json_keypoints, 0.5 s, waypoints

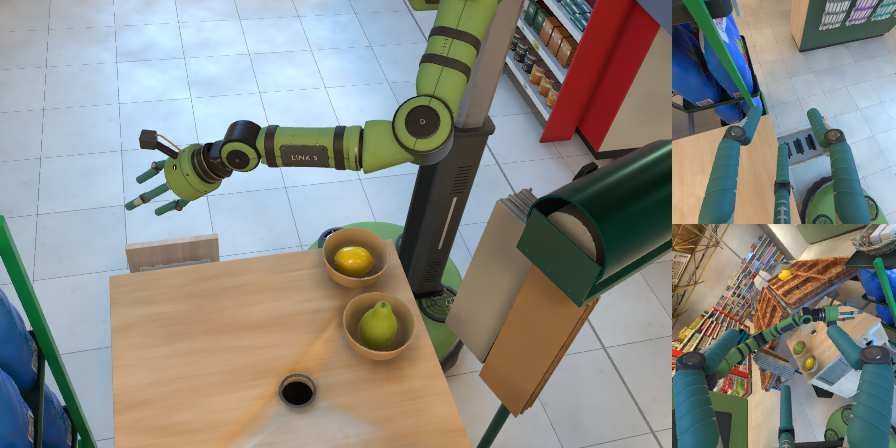R 409 -12 986, 14 96 -23, 95 -20 -25, 102. L 623 288 608, 71 -25 -65, 3 -92 39, 60. Camera 570 1143 1469, -22 -64 -74, -97 24 9
{"right": {"points": [392.5, -127.7, 1013.6, 351.7, -0.1, 1001.3, 467.3, -24.3, 971.1]}, "left": {"points": [537.7, 318.7, 686.6, 624.4, 251.4, 623.8, 621.9, 325.0, 592.5]}}

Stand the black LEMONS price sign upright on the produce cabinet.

{"right": {"points": [392.7, -127.8, 1013.5, 351.7, -0.2, 1001.4, 467.4, -24.2, 971.1]}, "left": {"points": [559.8, 258.7, 599.4, 666.9, 204.5, 561.5, 656.8, 266.9, 519.6]}}
